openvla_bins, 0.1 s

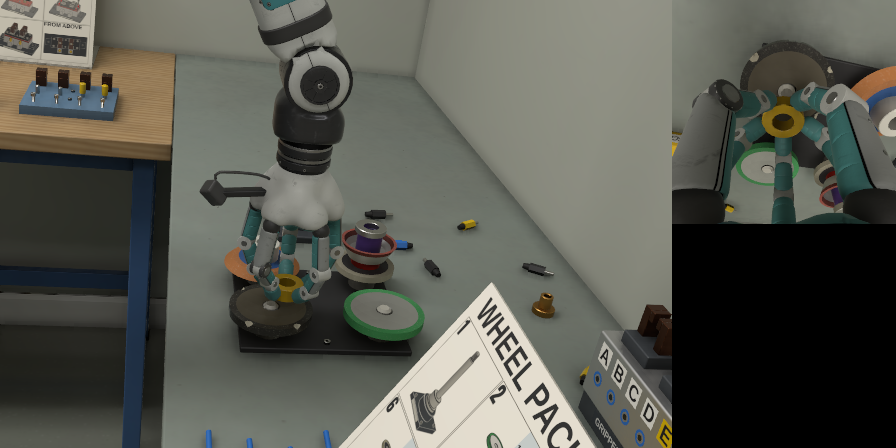R -58 67 960, -15 89 43, 54 -30 79, 33, tips 0 -25 146, 22 -7 147, 14 19 146, -15 19 147, -24 -8 146. Base. Camera 1384, 14 -89 -43

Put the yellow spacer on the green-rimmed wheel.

142 129 131 128 128 128 29 128 128 128 128 128 128 128 128 128 128 128 128 128 128 128 128 128 128
